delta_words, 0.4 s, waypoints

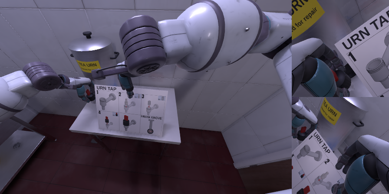R -79 294 313, -3 100 5, -40 -5 92, 36, tips 21 30 153, 33 86 154, 9 87 154. L -343 439 412, 0 100 -1, -18 -1 -98, 37, tips 21 -27 153, 34 -84 154, 9 -84 155. Base. Camera 629, 0 74 68, 100 0 0

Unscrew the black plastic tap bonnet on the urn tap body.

R right 0 open 1t500500500i500500500m500500500 L right 1 up 3 near 1 ccw 47 tipleft 1 close 19t501482496i499507498m500511496 B500500500
